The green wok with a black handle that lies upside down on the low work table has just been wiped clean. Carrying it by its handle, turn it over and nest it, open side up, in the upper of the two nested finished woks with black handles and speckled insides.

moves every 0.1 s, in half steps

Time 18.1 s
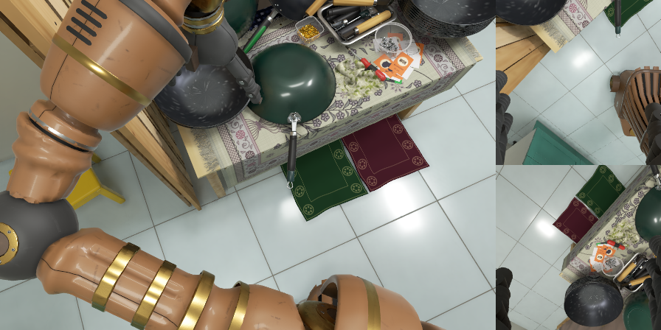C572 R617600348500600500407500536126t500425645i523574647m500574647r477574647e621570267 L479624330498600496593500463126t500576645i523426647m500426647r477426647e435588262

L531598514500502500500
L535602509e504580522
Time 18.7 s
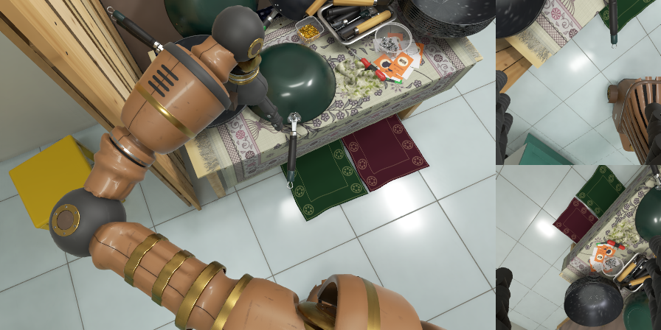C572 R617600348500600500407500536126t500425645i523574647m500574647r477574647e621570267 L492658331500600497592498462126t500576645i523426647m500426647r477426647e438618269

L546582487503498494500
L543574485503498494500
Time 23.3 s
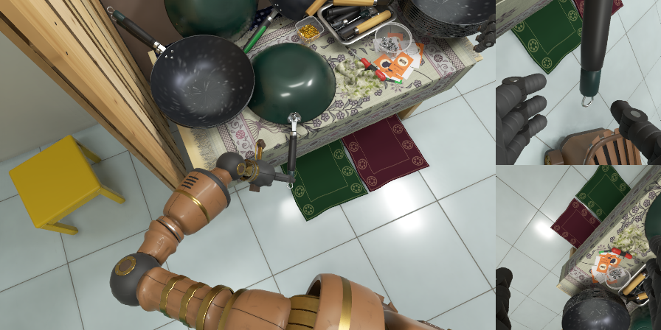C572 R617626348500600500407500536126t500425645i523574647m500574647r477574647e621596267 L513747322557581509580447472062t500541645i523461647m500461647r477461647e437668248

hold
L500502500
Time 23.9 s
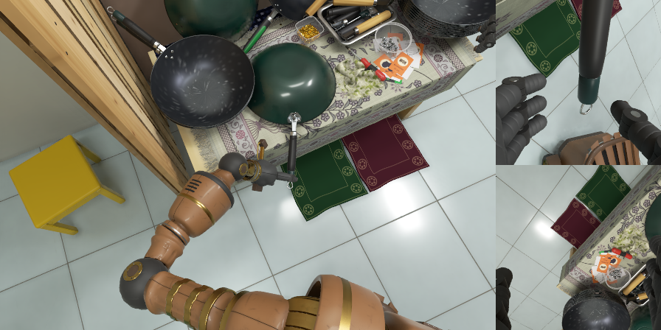C572 R617626348500600500407500536126t500425645i523574647m500574647r477574647e621596267 L516749324558580512580446472062t500541645i523461647m500461647r477461647e441677246

L544536531510494498500
L543536533510494498500
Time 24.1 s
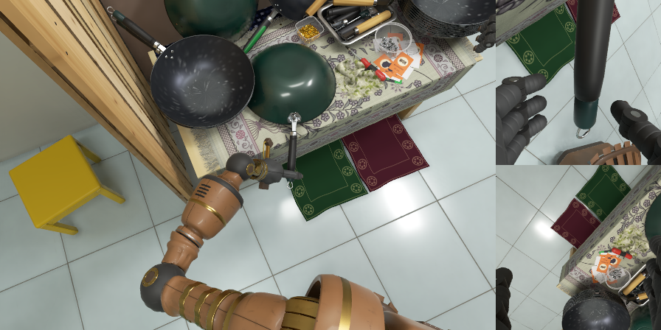C572 R617626348500600500407500536126t500425645i523574647m500574647r477574647e621596267 L521753327559579516579446472062t500541645i523461647m500461647r477461647e449688243

L536534532510494498500t500499500i500501500m500501500r500501500
L530532529508494500500t500491500i500509500m500509500r500509500
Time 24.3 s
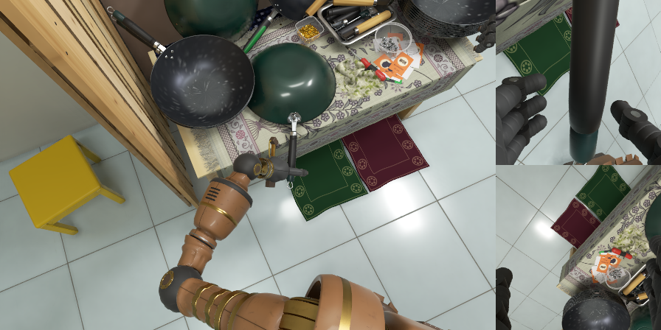C572 R617626348500600500407500536126t500425645i523574647m500574647r477574647e621596267 L525757331560578520579446471062t500541645i523461647m500461647r477461647e456695243

L526530525507494498500t500488500i500512500m500512500r500512500
L523526523507496498500t500488500i500511500m500511500r500511500
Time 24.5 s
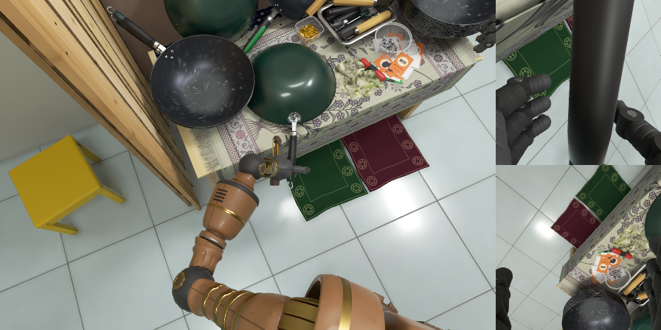C572 R617626348500600500407500536126t500425645i523574647m500574647r477574647e621596267 L527759333559577522580447472054t500537645i523465647m500465647r477465647e461700243

L520524520506496500500t500494499i500503499m500503499r500503499
L515520516504496498500t500483496i500509498m500509498r500509498
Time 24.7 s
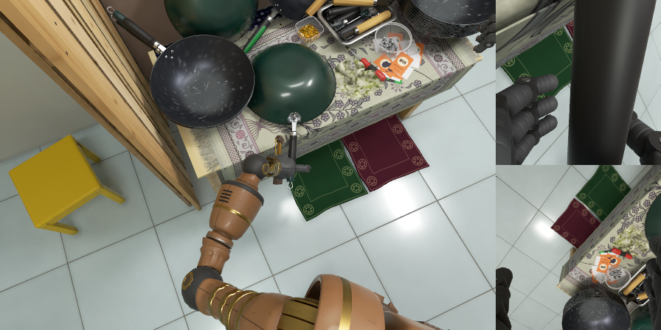C572 R617626348500600500407500536126t500425645i523574647m500574647r477574647e621596267 L530763336560576525580447472040t500530645i523472647m500472647r477472647e466704243

L512516513504498498500t500494498i500503499m500503499r500503499
L506510508503498500500t500488497i500507499m500507499r500507499
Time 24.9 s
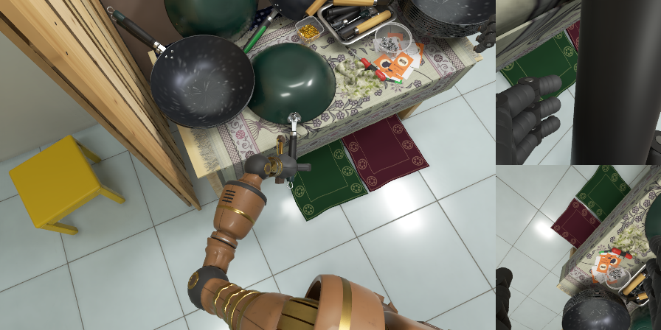C572 R617626348500600500407500536126t500425645i523574647m500574647r477574647e621596267 L531765338560575527580447472028t500522643i523476646m500476646r477476646e468705243

Lt500505502i500498501m500498501r500498501
hold
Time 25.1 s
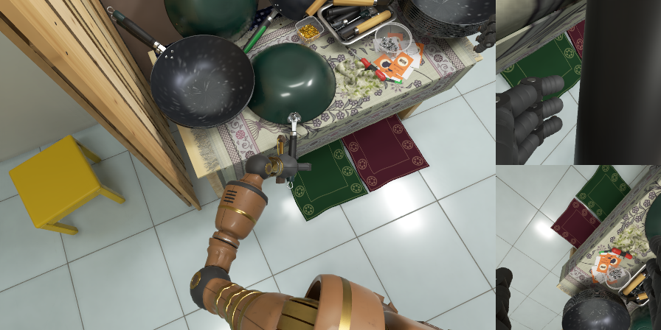C572 R617626348500600500407500536126t500425645i523574647m500574647r477574647e621596267 L532765339560575527580447472025t500520643i523478646m500478646r477478646e469706243

L500500500t500507502
hold
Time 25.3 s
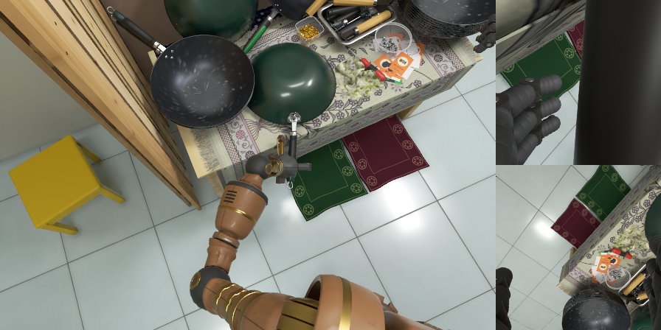C572 R617626348500600500407500536126t500425645i523574647m500574647r477574647e621596267 L532765338560575528580447472032t500525645i523475646m500475646r477475646e469706243

Lt500497501i500501501m500501501r500501501
Lt500481503i500506503m500506503r500506503
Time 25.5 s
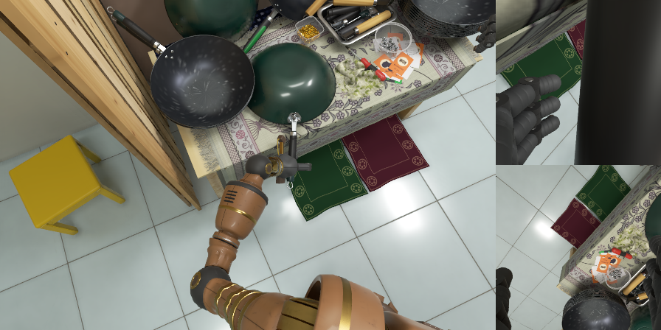C572 R617626348500600500407500536126t500425645i523574647m500574647r477574647e621596267 L532766339560575528580447472032t500525645i523475647m500475647r477475647e469706243

Lt500460499i500506508m500506508r500506508
Lt500444488i500513507m500513507r500513507
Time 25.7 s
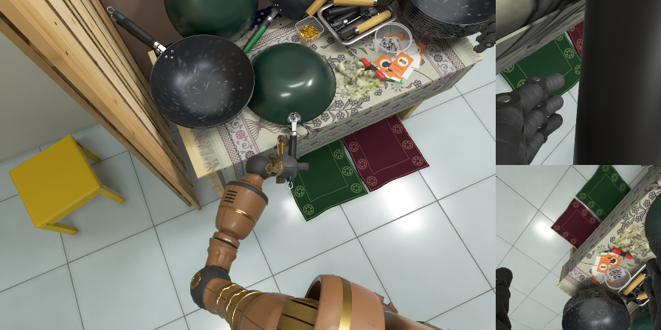C572 R617626348500600500407500536126t500425645i523574647m500574647r477574647e621596267 L532765339560575528580447472009t500505648i523478653m500478653r477478653e469706243

Lt500448481i500512504m500512504r500512504
Lt500465483i500510501m500510501r500510501
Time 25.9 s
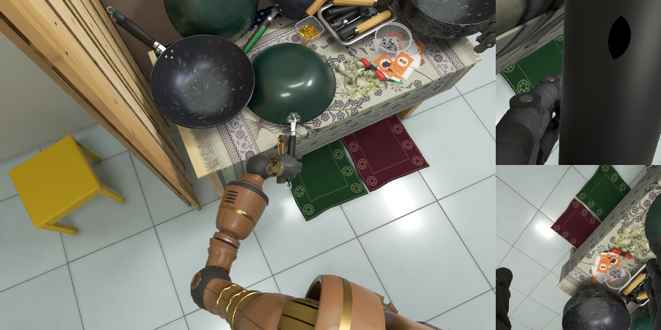C572 R617626347500600500407500536126t500425645i523574647m500574647r477574647e621596267 L532765338559576528580447472000t500483645i523486655m500473657r477486655e469706243

Lt500480489m500515498
Lt500485489i500518495m500532493r500518495
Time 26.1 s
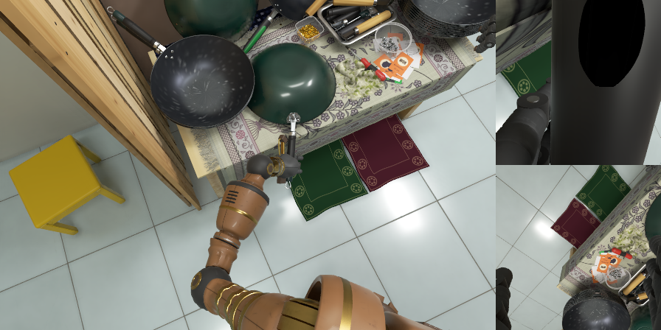C572 R617626347500600500407500536126t500425645i523574647m500574647r477574647e621596267 L532765338559576527580448472000t500483645i523489655m500473657r477489655e469706243

Lt500490492i500558455m500572453r500558456
L496502502t500501491i500555396m500570393r500556395
